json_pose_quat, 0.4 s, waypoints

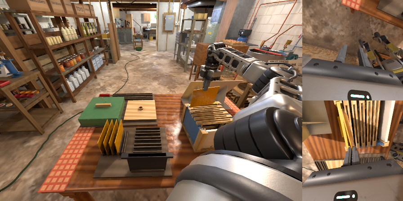R 270 -691 326, -3 -3 -100, -83 56 1, 2. L 410 190 329, 0 0 -100, -63 -77 0, 34. Base. Head -46 36. Camera 101 -63 644, 57 -58 -58, -72 -70 0
{"right": {"position": [0.270, -0.691, 0.326], "rotation": [0.018, 0.470, -0.882, 0.006], "gripper": 0.002}, "left": {"position": [0.410, 0.190, 0.329], "rotation": [0.001, 0.942, -0.337, 0.001], "gripper": 0.034}, "base": [0.000, 0.000, 0.000], "head": [-0.800, 0.620]}

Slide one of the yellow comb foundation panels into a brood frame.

{"right": {"position": [0.256, -0.721, 0.318], "rotation": [0.022, 0.432, -0.902, 0.012], "gripper": 0.000}, "left": {"position": [0.410, 0.191, 0.329]}}
